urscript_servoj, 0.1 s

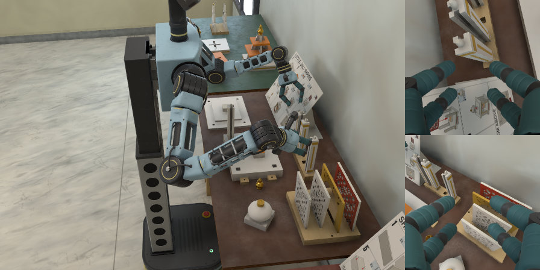R joints -25 42 52 126 93 -79 57, 411 -384 367, 67 47 -57, 58 -82 0, 38, tips 19 -27 131, 19 27 131, -19 27 131, -19 -27 131. L joints 27 11 -15 93 42 -91 6, 548 92 207, 25 -50 -83, -91 18 -38, 37, tips 19 26 131, 19 -27 131, -19 -27 131, -19 26 131. Torso joints 802. Base. Camera 24 -1365 1198, 6 79 -62, 99 -10 -3
servoj([-0.4367, 0.7367, 0.9075, 2.1929, 1.6189, -1.3832, 0.9896]) # right
rq_move(169) # right
set_thumb([0.019, -0.027, 0.131]) # right
set_index([0.019, 0.027, 0.131]) # right
set_middle([-0.019, 0.027, 0.131]) # right
set_ring([-0.019, -0.027, 0.131]) # right
servoj([0.4629, 0.1847, -0.2593, 1.6274, 0.7316, -1.5842, 0.1070]) # left
rq_move(171) # left
set_thumb([0.019, 0.026, 0.131]) # left
set_index([0.019, -0.027, 0.131]) # left
set_middle([-0.019, -0.027, 0.131]) # left
set_ring([-0.019, 0.026, 0.131]) # left
set_torso([0.802])
set_base([0.000, 0.000, 0.0000])

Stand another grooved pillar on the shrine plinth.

servoj([-0.4365, 0.7365, 0.9076, 2.1924, 1.6200, -1.3837, 0.9888]) # right
set_middle([-0.019, 0.026, 0.131]) # right
servoj([0.5378, 0.1090, -0.2102, 1.4251, 0.8399, -1.6062, 0.1164]) # left
set_ring([-0.019, 0.027, 0.131]) # left
set_base([0.000, 0.000, -0.0006])
